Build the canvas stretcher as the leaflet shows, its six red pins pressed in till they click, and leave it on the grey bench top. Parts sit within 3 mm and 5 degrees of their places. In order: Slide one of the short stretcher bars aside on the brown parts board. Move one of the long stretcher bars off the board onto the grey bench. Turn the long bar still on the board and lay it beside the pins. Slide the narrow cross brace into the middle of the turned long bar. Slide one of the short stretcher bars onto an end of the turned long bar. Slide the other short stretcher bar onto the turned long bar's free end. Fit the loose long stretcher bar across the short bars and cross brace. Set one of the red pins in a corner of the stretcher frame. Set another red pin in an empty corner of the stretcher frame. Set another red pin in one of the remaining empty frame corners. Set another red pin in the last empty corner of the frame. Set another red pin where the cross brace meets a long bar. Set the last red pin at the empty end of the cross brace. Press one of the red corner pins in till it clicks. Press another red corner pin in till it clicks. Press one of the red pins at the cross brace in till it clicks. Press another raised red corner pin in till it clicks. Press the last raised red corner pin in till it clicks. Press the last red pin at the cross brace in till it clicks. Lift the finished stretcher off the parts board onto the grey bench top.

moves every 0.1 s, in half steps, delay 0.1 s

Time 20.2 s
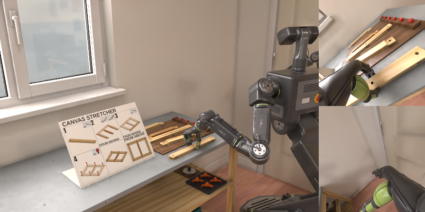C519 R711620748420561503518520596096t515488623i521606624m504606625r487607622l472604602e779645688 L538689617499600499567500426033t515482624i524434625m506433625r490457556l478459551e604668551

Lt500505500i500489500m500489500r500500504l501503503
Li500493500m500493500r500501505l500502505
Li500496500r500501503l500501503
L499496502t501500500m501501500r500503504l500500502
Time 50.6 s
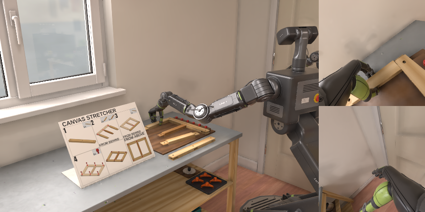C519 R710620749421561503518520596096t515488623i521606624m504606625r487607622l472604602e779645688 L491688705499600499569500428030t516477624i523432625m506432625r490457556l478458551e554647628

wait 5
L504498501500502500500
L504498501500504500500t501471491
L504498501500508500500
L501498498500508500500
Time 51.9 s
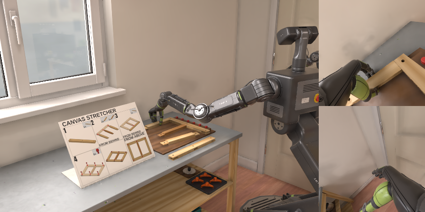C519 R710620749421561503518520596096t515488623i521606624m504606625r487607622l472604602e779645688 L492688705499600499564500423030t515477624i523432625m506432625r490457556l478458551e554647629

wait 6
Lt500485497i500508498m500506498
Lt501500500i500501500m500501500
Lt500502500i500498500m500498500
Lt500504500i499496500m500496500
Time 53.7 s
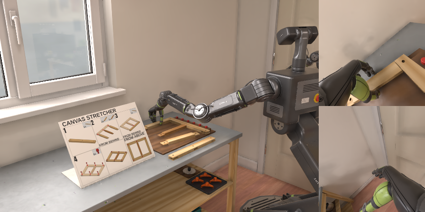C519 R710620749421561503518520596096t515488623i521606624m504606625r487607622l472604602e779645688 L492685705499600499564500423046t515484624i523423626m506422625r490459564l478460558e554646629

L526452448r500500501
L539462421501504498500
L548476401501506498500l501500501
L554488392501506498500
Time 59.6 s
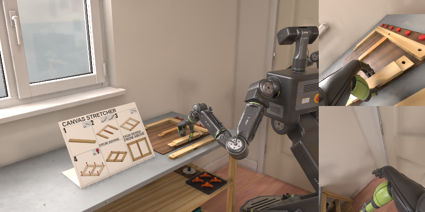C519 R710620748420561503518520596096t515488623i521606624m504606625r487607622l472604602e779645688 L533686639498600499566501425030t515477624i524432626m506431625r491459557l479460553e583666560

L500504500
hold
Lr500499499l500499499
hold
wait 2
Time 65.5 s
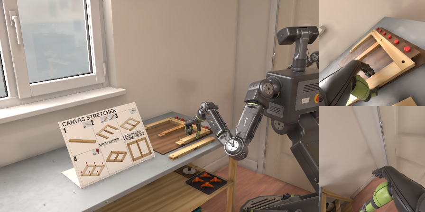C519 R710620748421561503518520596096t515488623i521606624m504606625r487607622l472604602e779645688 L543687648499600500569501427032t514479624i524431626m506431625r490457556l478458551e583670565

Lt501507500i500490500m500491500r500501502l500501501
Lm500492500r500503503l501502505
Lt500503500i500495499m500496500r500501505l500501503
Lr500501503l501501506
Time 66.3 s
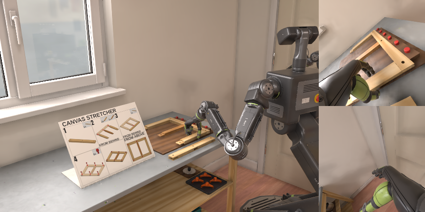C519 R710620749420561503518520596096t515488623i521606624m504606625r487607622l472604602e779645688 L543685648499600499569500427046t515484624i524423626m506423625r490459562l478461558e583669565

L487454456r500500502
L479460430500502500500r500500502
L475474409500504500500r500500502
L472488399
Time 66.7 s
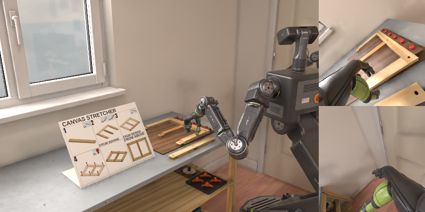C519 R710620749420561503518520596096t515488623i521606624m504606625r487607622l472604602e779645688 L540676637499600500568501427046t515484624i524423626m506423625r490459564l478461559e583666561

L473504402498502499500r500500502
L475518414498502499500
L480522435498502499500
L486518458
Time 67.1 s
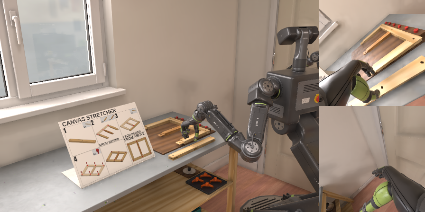C519 R710620748420561503518520596096t515488623i521606624m504606625r487607622l472604602e779645688 L535678616499600500567500425046t515484624i524423626m506423625r490459566l478461559e595665551

L491512478
hold
hold
L499498502500502500500
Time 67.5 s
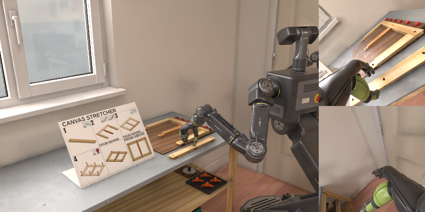C519 R710620748420561503518520596096t515488623i521606624m504606625r487607622l472604602e779645688 L534680612499600499566500425046t515484624i524423626m506423625r490459566l478461559e599665549

hold
hold
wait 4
L499510502
L499520502
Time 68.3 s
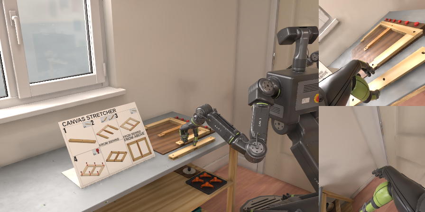C519 R710620748420561503518520596096t515488623i521606624m504606625r487607622l472604602e779645688 L534680612499600499566500425046t515484624i524423626m506423625r490459566l478461559e599665549

L499532502
L499538502
L499532502
L497520501500498500500
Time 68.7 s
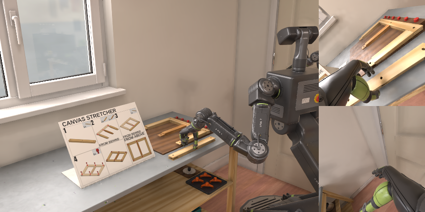C519 R710620748420561503518520596096t515488623i521606624m504606625r487607622l472604602e779645688 L534686612499600499566500425046t515484624i524423626m506423625r490459566l478461559e602666550

hold
L499502502
hold
hold
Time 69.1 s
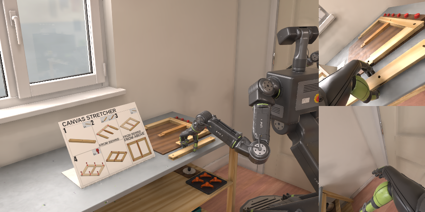C519 R710620748420561503518520596096t515488623i521606624m504606625r487607622l472604602e779645688 L534689612499600499566500425046t515484624i524423626m506423625r490459566l478461559e604667550

Lt500495500i500506500m500505500
hold
Lt500495500i500506500m500505500
Lt500496500i500506500m500505500
Lt500496500i500506500m500505500
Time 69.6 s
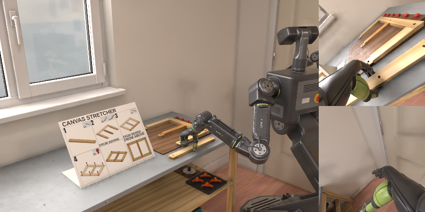C519 R710620748420561503518520596096t515488623i521606624m504606625r487607622l472604602e779645688 L534689612499600499566500425037t515480624i524428626m506427625r490459566l478461559e604667550

Lt500496500i500502500m500505500
Lt500498500i500503499m500501500
Lt501487497i499507498m500504498r500500498l501500499
Lt502477493i498513496m500509496r500500497l501499498
Lt503470490i498516495m500512495l501499497
L499496502r500500497
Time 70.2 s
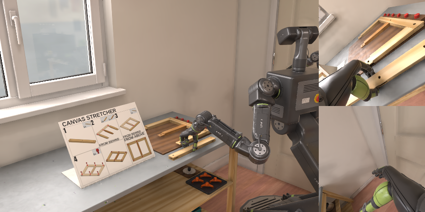C519 R710620748420561503518520596096t515488623i521606624m504606625r487607622l472604602e779645688 L534689612499600499566500425031t515477624i524432626m506431625r490459565l479461558e604667550

L499486502i498516495m499513495r499500497l500500498
L497474501l500500498
L497468503500498500500r500500497l500500498
L493466506500494500500
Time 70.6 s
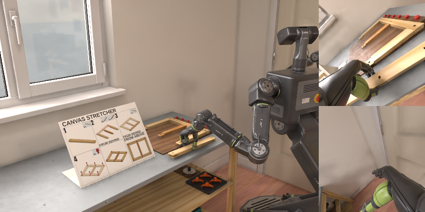C519 R710620748420561503518520596096t515488623i521606624m504606625r487607622l472604602e779645688 L534686612499600499566500425030t515477624i524432625m506431625r490459561l479460555e602667550

L481454516500480500500r500499497l500499498
L466444528500464500500
L451452539500448500500
L439472548498438499500r500499498l500499498
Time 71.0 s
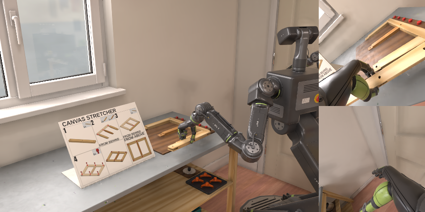C519 R710620748420561503518520596096t515488623i521606624m504606625r487607622l472604602e779645688 L530677615499600499577501436030t515477624i524432625m506431625r490459558l478459553e594665552

L435488552498432499500
L435494552500430500500
L435498552502430501500
L435498552502430501500
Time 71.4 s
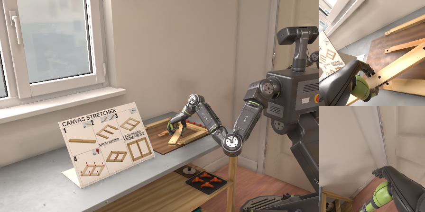C519 R710620748421561503518520596096t515488623i521606624m504606625r487607622l472604602e779645688 L516673625500600499598500479030t515477624i524432625m506431625r490458557l478458551e575663564

L435498552500430500500
L436498551500430500500
L439508549501432503500
L444522547501438503500
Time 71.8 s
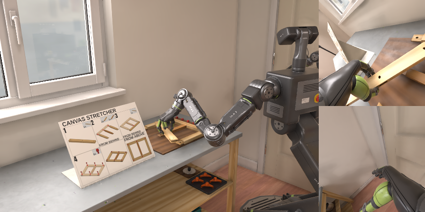C519 R710620749421561503518520596096t515488623i521606624m504606625r487607622l472604602e779645688 L502673636501600499595499531030t515477624i524432625m506431625r490458557l478458551e559658584

L455538539502452501500
L470550527502468501500
L485550516502482501500
L495540507
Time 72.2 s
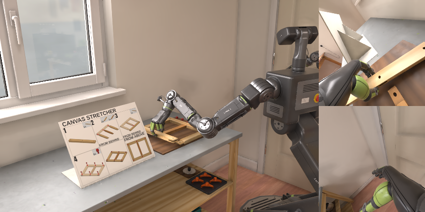C519 R710620749421561503518520596096t515488623i521606624m504606625r487607622l472604602e779645688 L492681643501600499577500564030t515477624i524432625m506431625r490458557l478458551e556657602

L500522500
L501508498
hold
L502500501
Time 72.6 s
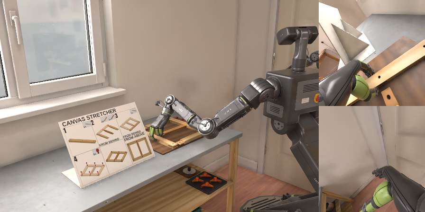C519 R710620749421561503518520596096t515488623i521606624m504606625r487607622l472604602e779645688 L491687644500600500575500566030t515477624i524432625m506432625r490458557l478458551e557659604

hold
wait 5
L502502501
L505502504
L511502506
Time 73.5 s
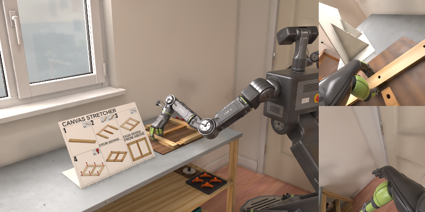C519 R710620749421561503518520596096t515488623i521606624m504606625r487607622l472604602e779645688 L491687644500600500575500566030t515477624i524432625m506432624r490458557l478458551e557659604

L514502509
L515502512500498500500
L514502514
L513502511
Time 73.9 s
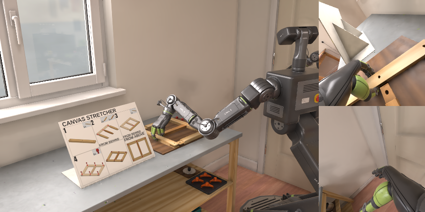C519 R710620749421561503518520596096t515488623i521606624m504606625r487607622l472604602e779645688 L494687646500600500574500567030t515477624i524432625m506431624r490458557l478458551e558660605

L508502507
L505502504
hold
hold
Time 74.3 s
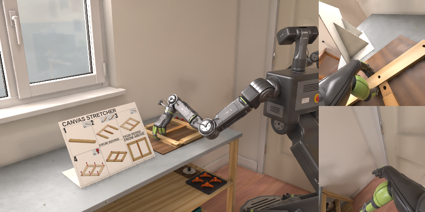C519 R710620749421561503518520596096t515488623i521606624m504606625r487607622l472604602e779645688 L495687647500600500574500567030t515477624i524432625m506432624r490458557l478458551e558660606

hold
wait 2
Lt502472491m500512496r500499499
hold
hold
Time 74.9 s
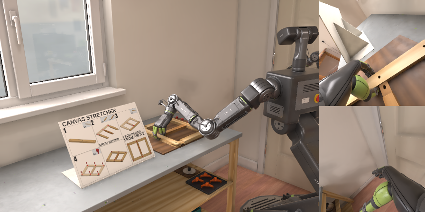C519 R710620749421561503518520596096t515488623i521606624m504606625r487607622l472604602e779645688 L495687648500600500574500567030t515477624i524432625m506432625r490457556l478458551e558660606

L502500501
L507500505
L513500511
L518500515
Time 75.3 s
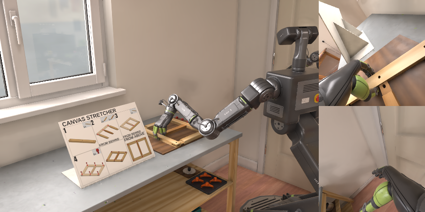C519 R710620749421561503518520596096t515488623i521606624m504606625r487607622l472604602e779645688 L496687648500600500574500567030t515477624i524432625m507431625r490457556l478458551e559660606

L521500519500502500500
L519500518
L514500514
L510500508
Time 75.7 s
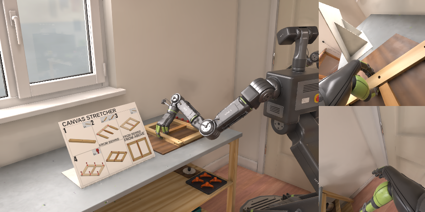C519 R710620749421561503518520596096t515488623i521606624m504606625r487607622l472604602e779645688 L500687652500600500575500566030t515477624i524432625m507431625r490457556l478458551e560662608

L505500504
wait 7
Lt501486497i499509498m499507498
Lt500501500i500501500m500501500
Lt500502500i500498500m500498500
Lt500504500i500496500m500496500
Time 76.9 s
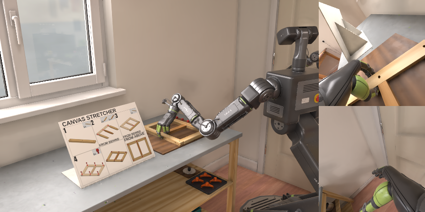C519 R710620749421561503518520596096t515488623i521606624m504606625r487607622l472604602e779645688 L501687652500600500575500566031t515477624i524431626m506431625r490457556l478458551e560662609

Lt500507500i500492500m500492500r500501502l500501501
Li499492500m500492500r500503503l501503503
Lt500504500i499495500m500496500r500502506l501502505
Lt500501500i500499500r500501504
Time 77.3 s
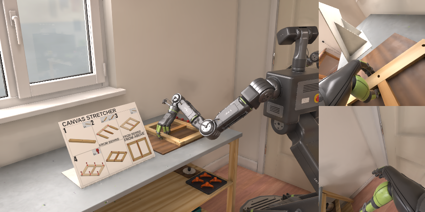C519 R710620749421561503518520596096t515488623i521606624m504606625r487607622l472604602e779645688 L501688653500600500575500566045t515483624i524423626m506423625r490458557l478460552e560662609

L498492499t500499500i500501500m500501500r500500503l500500502e490490492
L500484500r500500502l500500502e477474483
L500470506500506500500r500500502e471464480
L498454516500516500500r500500502e474464490
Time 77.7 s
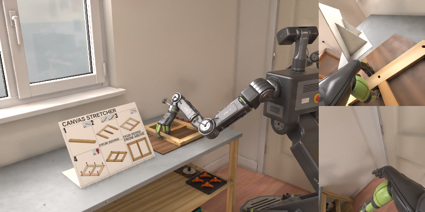C519 R710620749421561503518520596096t515488623i521606624m504606625r487607622l472604602e779645688 L501686653500600500575500566046t515484624i524422626m506422625r490459562l478461556e558660607

L495450535501530498500r500500502l500500502
L493458553501546498500r500500502
L490472565500558500500r500500502
L489486569500564500500l501500501
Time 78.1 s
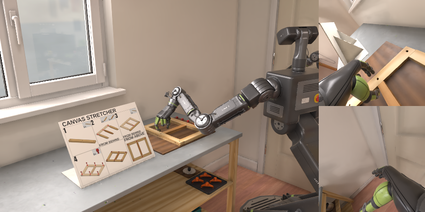C519 R710620749421561503518520596096t515488623i521606624m504606625r487607622l472604602e779645688 L500677660500600500587500549046t515484624i524422626m506422625r490459565l478461558e553653607

L488496572500564500500
L489500573502564501500
L491500576502566501500
L489500575502566501500
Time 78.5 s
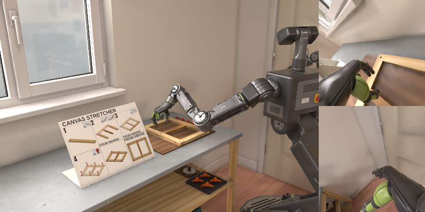C519 R710620749421561503518520596096t515488623i521606624m504606625r487607622l472604602e779645688 L497676675500600499600500503046t515484624i524422626m506422625r490459566l479461559e552650610

L489500575502566501500
L489500575500566500500
L489502573502562501500
L491508569502560501500
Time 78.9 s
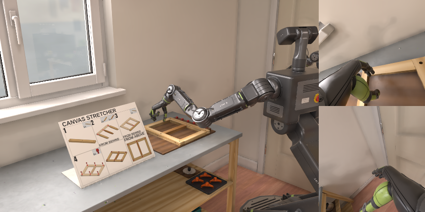C519 R710620749421561503518520596096t515488623i521606624m504606625r487607622l472604602e779645688 L494676692500600498590499455046t515484624i524422626m506422625r490459566l479461559e551647617

L492512555502550501500
L496512539502534501500
L498508523502520501500
hold
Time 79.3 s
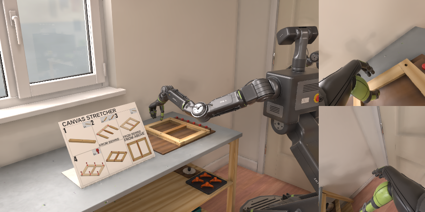C519 R710620749421561503518520596096t515488623i521606624m504606625r487607622l472604602e779645688 L492678704500600499568499427046t515484624i524422626m506422625r490459566l479461559e551643626

hold
hold
hold
hold
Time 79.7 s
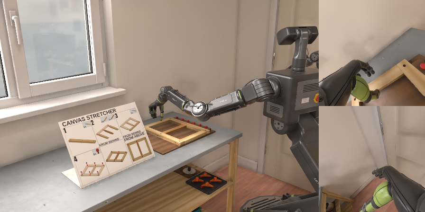C519 R710620749421561503518520596096t515488623i521606624m504606625r487607622l472604602e779645688 L492679705500600499565500424046t515484624i524422626m506422625r490459566l479461559e552643627

hold
hold
L500498496
hold
L501496496
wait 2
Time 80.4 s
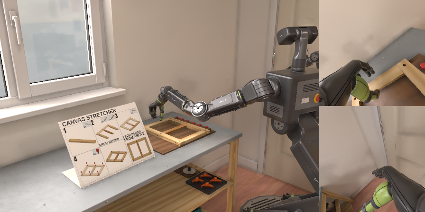C519 R710620749421561503518520596096t515488623i521606624m504606625r487607622l472604602e779645688 L492679705500600499565500424046t515484624i524422626m506422625r490459566l479461559e552643626

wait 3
L500504500t500497500i500502500m500501500
L500514500t500492499i500504499m500504499r500500498l500500499
L500526500t500497500i500502500m500501500r499500500l499500500
L501532498t500502500i500499500l500500501
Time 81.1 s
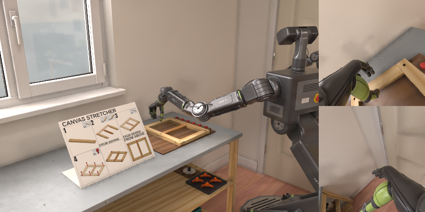C519 R710620749421561503518520596096t515488623i521606624m504606625r487607622l472604602e779645688 L492680705500600499565500424042t515481624i524424625m506423625r490459566l479461559e552644627

L503530499r500500501l500500501
L503522497i500499500
L504510495
L505500491
